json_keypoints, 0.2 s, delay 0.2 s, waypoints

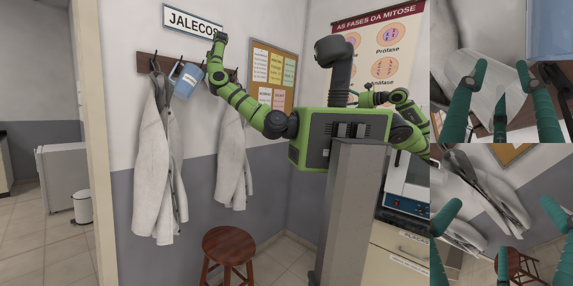R 405 -191 1497, 71 69 -16, 69 -72 -6, 102. L 474 524 1627, 60 31 -74, -30 94 15, 45. Camera -709 376 1466, 98 9 -19, 9 -100 3
{"right": {"points": [320.6, -273.8, 1515.9, 363.4, -147.1, 1500.5, 447.5, -235.1, 1493.4]}, "left": {"points": [401.9, 486.5, 1715.7, 464.3, 554.1, 1632.2, 483.7, 492.9, 1622.4]}}

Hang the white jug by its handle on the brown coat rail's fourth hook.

{"right": {"points": [320.7, -273.4, 1515.4, 363.4, -146.7, 1500.0, 447.6, -234.6, 1492.9]}, "left": {"points": [363.4, 474.3, 1747.2, 435.0, 541.4, 1670.9, 455.3, 480.2, 1663.6]}}
